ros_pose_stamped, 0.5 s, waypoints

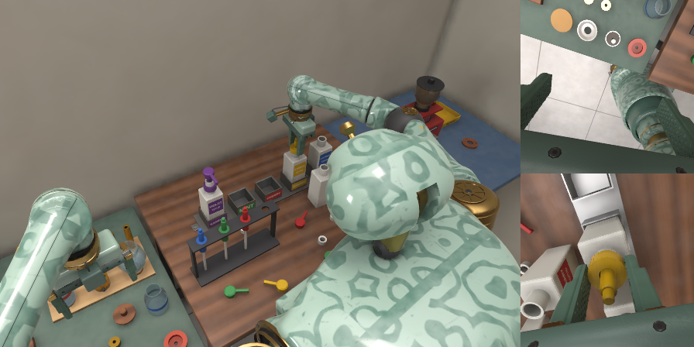R 604 -334 165, 0 0 -100, 98 -18 0, 36. L 388 339 329, 0 0 -100, -1 -100 0, 110. Base. Camera -65 345 993, 55 -44 -71, -61 -79 2
right_pose: {position: {x: 0.6041, y: -0.3345, z: 0.1650}, orientation: {x: 0.769, y: 0.639, z: -0.001, w: 0.000}}
right_gripper: {position: 0.0363}
left_pose: {position: {x: 0.3882, y: 0.3391, z: 0.3286}, orientation: {x: 1.000, y: -0.004, z: -0.002, w: 0.002}}
left_gripper: {position: 0.1100}
base: {forward: 0.0000, left: 0.0000, turn_left: 0.000}

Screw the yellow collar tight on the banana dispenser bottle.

right_pose: {position: {x: 0.6040, y: -0.3341, z: 0.1642}, orientation: {x: 0.988, y: 0.157, z: 0.000, w: -0.001}}
right_gripper: {position: 0.0303}
left_pose: {position: {x: 0.3882, y: 0.3391, z: 0.3285}, orientation: {x: 1.000, y: -0.004, z: -0.002, w: 0.002}}
